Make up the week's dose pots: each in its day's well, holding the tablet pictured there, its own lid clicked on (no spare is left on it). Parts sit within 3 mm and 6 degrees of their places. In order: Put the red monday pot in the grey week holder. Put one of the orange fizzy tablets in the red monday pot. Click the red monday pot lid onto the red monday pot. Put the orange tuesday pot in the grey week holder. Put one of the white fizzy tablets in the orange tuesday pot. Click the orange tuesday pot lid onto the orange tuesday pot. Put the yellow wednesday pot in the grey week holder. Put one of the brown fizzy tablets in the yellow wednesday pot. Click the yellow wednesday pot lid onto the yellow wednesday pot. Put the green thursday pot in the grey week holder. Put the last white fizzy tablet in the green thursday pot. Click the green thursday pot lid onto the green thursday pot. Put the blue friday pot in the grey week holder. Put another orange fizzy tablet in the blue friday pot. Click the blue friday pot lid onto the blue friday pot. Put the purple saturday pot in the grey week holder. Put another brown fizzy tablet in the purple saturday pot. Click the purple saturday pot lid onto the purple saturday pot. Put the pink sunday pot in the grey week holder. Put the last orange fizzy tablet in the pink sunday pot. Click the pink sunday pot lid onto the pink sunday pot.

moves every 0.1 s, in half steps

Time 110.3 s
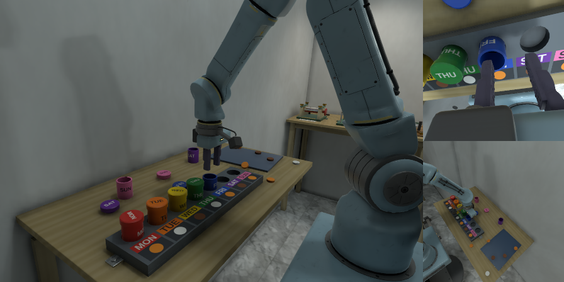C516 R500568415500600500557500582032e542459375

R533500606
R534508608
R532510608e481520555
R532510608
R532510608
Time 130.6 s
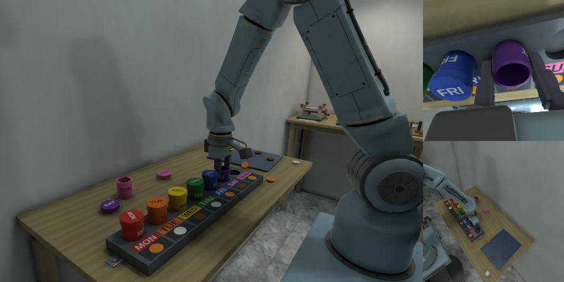C516 R507578419500600500557500582038e537462382

hold
hold
hold
R500502500500500500510
R500502500500500500508
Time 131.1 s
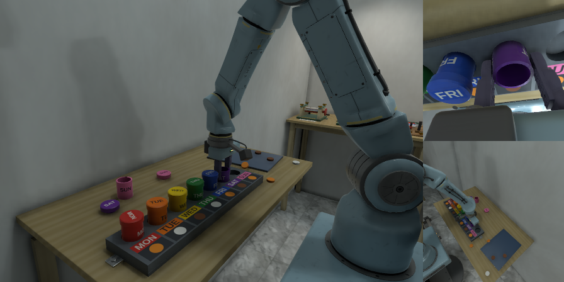C516 R507578419500600500557500582045e537462382

R500502500
hold
R499496498
R498492496
R498476496
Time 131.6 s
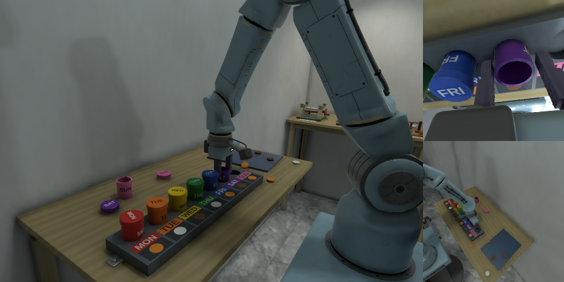C516 R507577419500600500557500582046e538461381

R497452499
R510444513500500500486
R532456536
R552476560e528492518
R564498572e512500532
